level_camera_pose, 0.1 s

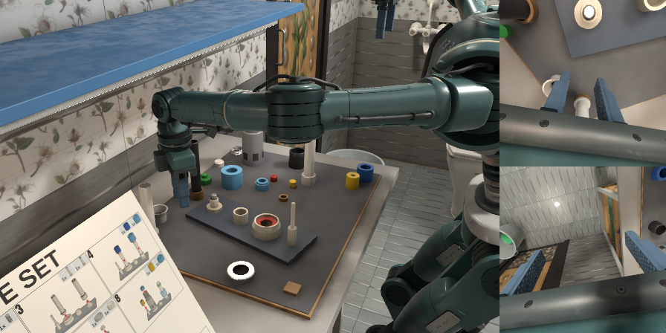R 372 236 1282, 0 100 0, -45 0 -89, 110. L -153 497 829, 1 100 0, 42 0 -91, 34. Base. Camera 1427, -1 46 89, 100 1 0
R593559571500600500455500411110 L462624457501600500542500409034 B500500500

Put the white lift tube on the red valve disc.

L455621451500600500542500409037
